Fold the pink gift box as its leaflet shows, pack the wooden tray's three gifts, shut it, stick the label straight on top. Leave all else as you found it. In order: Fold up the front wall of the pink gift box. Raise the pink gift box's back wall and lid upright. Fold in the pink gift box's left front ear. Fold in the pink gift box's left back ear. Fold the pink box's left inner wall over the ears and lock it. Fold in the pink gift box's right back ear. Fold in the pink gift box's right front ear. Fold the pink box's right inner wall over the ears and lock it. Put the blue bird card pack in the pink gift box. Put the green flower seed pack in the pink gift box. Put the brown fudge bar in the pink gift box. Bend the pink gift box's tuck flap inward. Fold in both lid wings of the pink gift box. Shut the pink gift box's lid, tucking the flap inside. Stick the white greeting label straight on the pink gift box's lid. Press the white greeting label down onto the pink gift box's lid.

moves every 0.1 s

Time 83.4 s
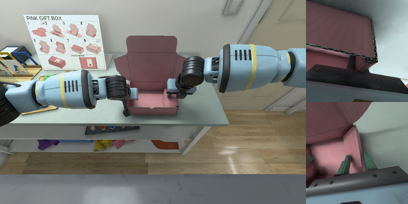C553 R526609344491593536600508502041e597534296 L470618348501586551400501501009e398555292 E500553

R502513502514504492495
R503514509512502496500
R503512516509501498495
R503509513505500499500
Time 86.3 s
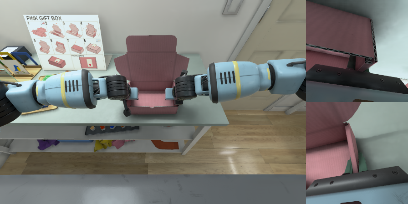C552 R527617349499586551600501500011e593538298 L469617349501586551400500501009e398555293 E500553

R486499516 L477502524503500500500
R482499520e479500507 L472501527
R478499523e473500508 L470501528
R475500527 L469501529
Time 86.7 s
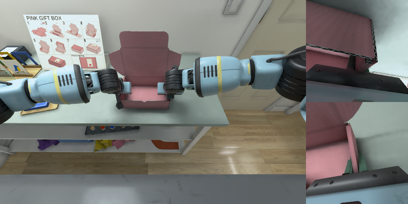C553 R518617358500586551600500499011e584539300 L460617358501585552400500502009e395554290 E500553

R472501529 L470501528
R472501529 L472501526e495496498
R475501526 L477501523
R480501520500499501514 L483501518501499500515
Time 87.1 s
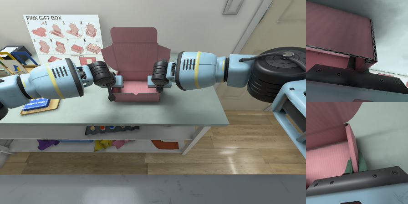C553 R508616369500586551600500500012e570542303 L449617368500586552400500501009e393552289 E500553

R489501511 L491501511
R496500504
L499502501
R500499500 L499500500
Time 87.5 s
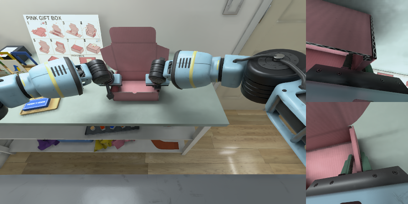C553 R506616371499586552600501500025e566543303 L448617370500585552400500500024e393552289 E500553

R500489497 L499491497
R500477494e506483500 L500479494
R500463491e509474499 L501465490501501499500
R502456488500499500508e512470498 L500459487
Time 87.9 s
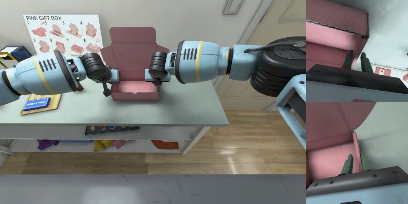C553 R506605367499585552600501500027e569537303 L448606367501585553400501501024e390549288 E500553

R507455490500490501500e526473495 L498465488500501500500
R513461493501480503500 L496476489499502501540
R518467497501473505500 L490489487497506502540
R521472498501468506500e549492485 L484497484496509503540
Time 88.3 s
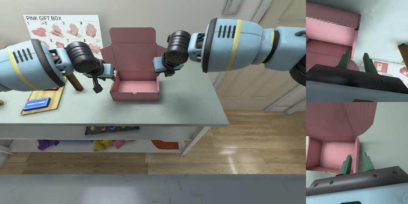C553 R511588365478584550595506531033e585528299 L444598361502586551400499507047e384543285 E500553

R520474498502467506500e544496484 L477501481496512504536
R518476497502469506500e537504485 L474503478495514504500
R517478497501471506500 L472505477495515504500
R518477498501470506500e523521490 L471504476495515505500
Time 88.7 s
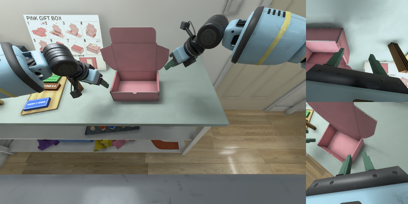C553 R520578364452580536571512569033e602529293 L433599352507589544404494528076e375542276 E500553

R519478496502469506500e517532493 L469506474494516505500
R521474496502468506500e507533498 L468505474493517505500
R525473495502464506500e496526503 L464506471493518506500
R527471494503463506500 L460505468493520506500
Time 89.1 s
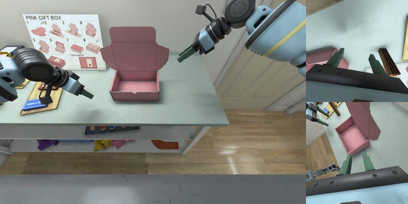C553 R530566361433573509528514595033e605541291 L418600339509594534415490552076e365541263 E500553

R523474494503467506500 L459504467493521506500
R516482496501476504500 L460506466492521506500
R507492498500488502500 L460506467492521507500
L458505467492521507500
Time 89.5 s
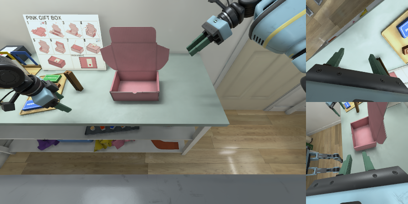C553 R536560360429570491499513599033e599540294 L401603325508598520437490577076e358541249 E500553

L458505467493522507500
R500500500 L458505467493521506500
L459505467492521506500
L462504470493519506500
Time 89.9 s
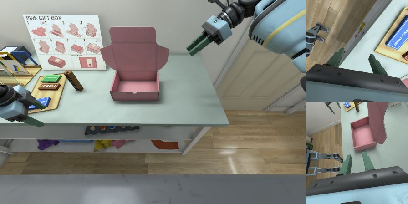C553 R536560360429570491500513599033e599540295 L382605311504600507464495593076e355541236 E500553

L470504476495515505500
L479503484496511504500
L490501493
hold
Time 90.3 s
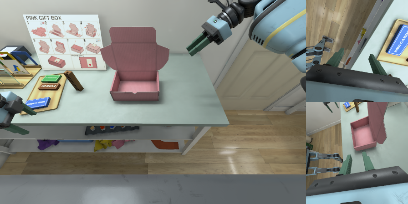C553 R536560360429570491500513599033e599540294 L375605305500600503477497597076e354541230 E500553

L500500500500500500500
hold
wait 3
L499500500
hold
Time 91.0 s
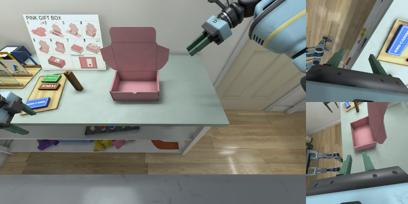C553 R536560360429570491500513599033e599540294 L375605305500600503477497597076e354541230 E500553

hold
hold
B502501500
B508506500
B518514499
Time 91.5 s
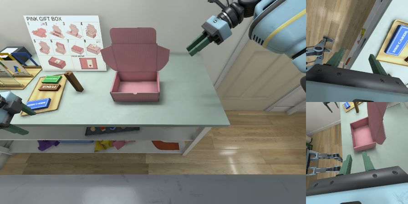C552 R536559360429570491500512599033e599540295 L374605305500600503477497597076e353541229 E500553

B529522499
B537527499
B542531499
B542531498
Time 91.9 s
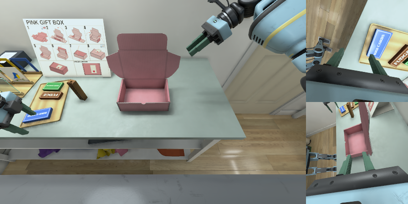C553 R536560360429570491500513599033e601540292 L375606305500600503477497597076e355541227 E500553

B538528498
B532524499
B523518499
B512509500
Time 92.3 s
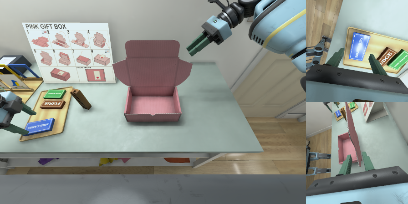C553 R536560360429570491500513599033e600540293 L375606305500600502477498597076e355540228 E500553

hold
hold
R502499498501500500500
hold
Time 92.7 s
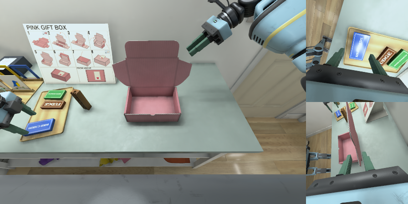C553 R536560360429570491500512599033e599540295 L375605305500600503477497597076e353541230 E500553

hold
hold
hold
L500508501499500500497
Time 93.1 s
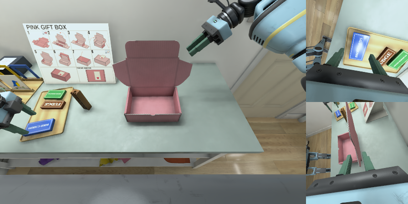C553 R536560360429570491500512599033e599540294 L375606305500600503477497597074e353541230 E500553

L499517503498500500496
L498521503498500500500
L499521502
L500519500
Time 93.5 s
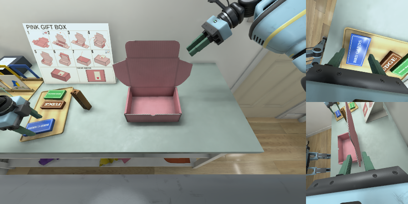C553 R536560360429570491500512599033e599540294 L374615306500600500477500597072e354542233 E500553

L500517500
L500510500
L500503500500500500497
hold
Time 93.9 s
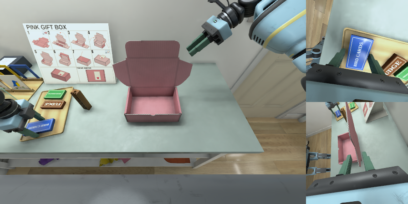C553 R536560360429570491500512599033e599540294 L374618306500600500477500597069e354543234 E500553

L500501501500500500497
hold
L500500500500500500497
hold
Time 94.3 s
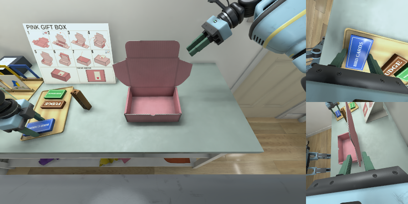C553 R536560360429570491500512599033e599540294 L374618306500600500477500597063e354543234 E500553

L500500500500500500497
hold
L500501501500500500497
hold
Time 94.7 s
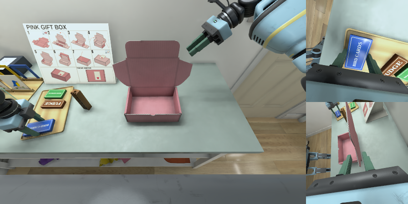C553 R536560360429570491500512599033e599540294 L374618306500600500477500597058e354543234 E500553

L500500500501500500497
hold
L500495500500500500500
L500485500500500500496
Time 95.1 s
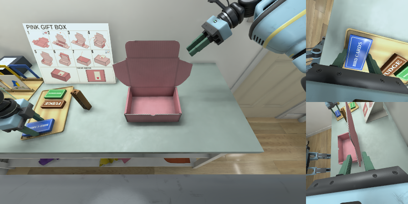C553 R536560360429570491500512599033e600540294 L374616306500600500477500597057e354542234 E500553

L500476500500500500508
L500473500
L500479500
hold
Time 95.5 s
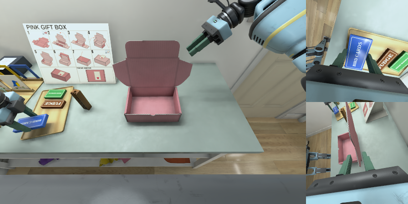C553 R536560360429570491500512599033e599540294 L374607306500600500477500597057e354541232 E500553

hold
L500500500
hold
L500500500
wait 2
L511497500500497500500
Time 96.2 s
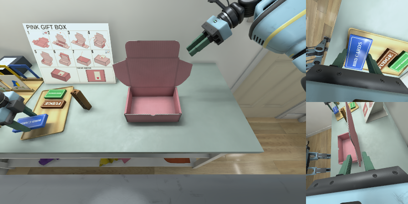C553 R536560360429570491500512599033e600540294 L374607306500600500477500597057e354541232 E500553

L523493499500493500500
L536489500500490501500
L545487500500487500500
L550487499500486500500
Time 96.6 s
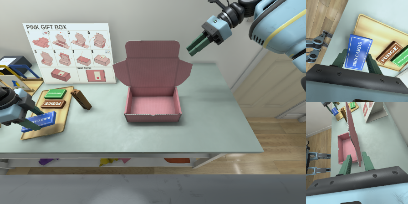C553 R536560360429570491500512599033e599540294 L388603306500600500463500593057e355541236 E500553

L551487499500486500500e506495526
L550488501500486500500e508495529
L550488504500485500500
L551492506499485499500
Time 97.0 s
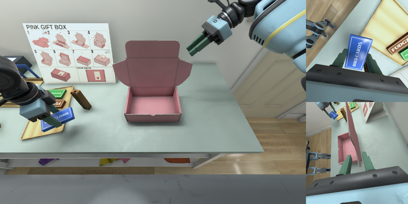C553 R536559360429570491500512599033e599540294 L411597307499600500444499583057e358540249 E500553

L550495508500485499500
L550497511500485500500
L550498512500486500500e527498543
L550499514500486500500e530497542
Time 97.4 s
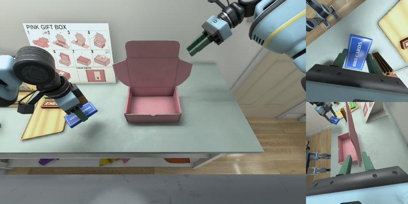C553 R536560360429570491500512599033e600540294 L433596311500600500428500569057e368540268 E500553

L549500515500485500500e533498540
L550500514500485500500e536500538
L550499515501486499500e538500534
L550500515501486499500e540500531
